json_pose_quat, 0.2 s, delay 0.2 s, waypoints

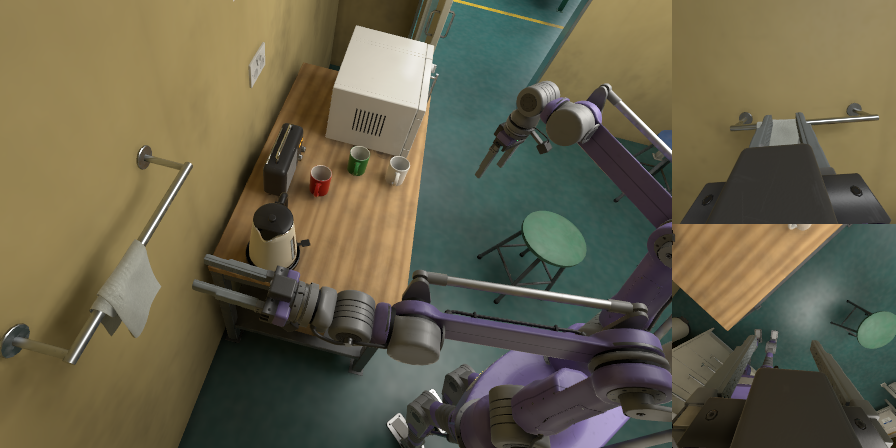R 483 -177 1162, 0 0 -100, 0 -100 0, 80. L 442 640 1357, 69 71 14, 72 -70 0, 34. Camera 144 684 1920, 41 -40 -82, -53 -83 14
{"right": {"position": [0.483, -0.177, 1.162], "rotation": [0.000, 1.000, 0.000, 0.000], "gripper": 0.080}, "left": {"position": [0.442, 0.640, 1.357], "rotation": [0.295, -0.604, -0.256, -0.695], "gripper": 0.034}}

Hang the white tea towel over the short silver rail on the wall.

{"done": true}
